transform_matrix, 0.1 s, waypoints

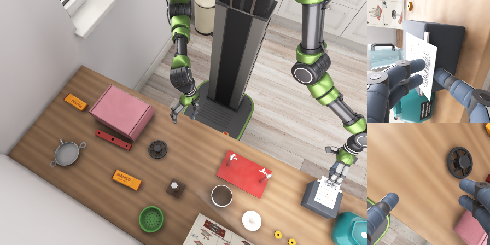R 419 -26 927, 53 -2 -85, 68 -59 44, 78, tips 0 -48 146, 12 47 147, -12 47 147. L 357 660 879, 88 1 -47, -47 -1 -88, 12, tips 0 15 146, 12 -13 147, -12 -14 147. Base. Camera 791 247 1965, -31 -23 -92, -49 87 -5
right matrix: 0.509 0.679 0.529 0.419 0.807 -0.590 -0.018 -0.026 0.300 0.436 -0.849 0.927; gripper: 0.078; thumb: 0.000 -0.048 0.146; index: 0.012 0.047 0.147; middle: -0.012 0.047 0.147
left matrix: 0.014 -0.473 0.881 0.357 -1.000 -0.010 0.011 0.660 0.004 -0.881 -0.473 0.879; gripper: 0.012; thumb: 0.000 0.015 0.146; index: 0.012 -0.013 0.147; middle: -0.012 -0.014 0.147
base: 0.000 0.000 0.000

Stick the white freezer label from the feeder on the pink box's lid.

right matrix: 0.508 0.679 0.529 0.418 0.807 -0.590 -0.017 -0.026 0.301 0.436 -0.848 0.927
left matrix: 0.001 -0.472 0.881 0.359 -1.000 -0.002 0.000 0.661 0.002 -0.881 -0.472 0.879; gripper: 0.002; thumb: 0.000 0.010 0.146; index: 0.012 -0.007 0.147; middle: -0.012 -0.008 0.147
base: 0.000 0.000 -0.001
